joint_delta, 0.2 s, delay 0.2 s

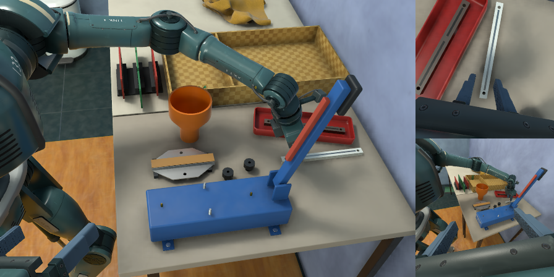R joints 18 60 31 126 -48 88 -46, 301 -243 359, 20 90 -39, 93 -5 37, 110. L joints 81 26 -89 53 -110 67 47, 684 254 49, 36 10 -93, 27 -96 0, 36. Torso joints 431. Base. Camera 517 -490 847, -6 67 -74, 99 13 4

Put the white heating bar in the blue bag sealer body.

L500492499496497503510500
